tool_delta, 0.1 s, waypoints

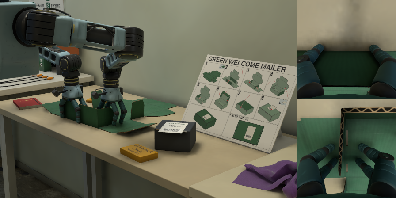R -146 504 1761, 0 100 0, -70 0 71, 47, tips 19 -31 131, 19 31 131, -19 29 131, -19 -29 131. L -307 509 1832, 2 100 1, -70 0 71, 95, tips 19 55 131, 19 -56 131, -19 -56 131, -19 57 131. Base. Camera 524, 0 23 97, 100 1 0

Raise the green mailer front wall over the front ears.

R490497492500500501501t499499500i500500499m500500500r500500500 L500500508500502501501t500500499i500500500m500500501r500494502 B500500500
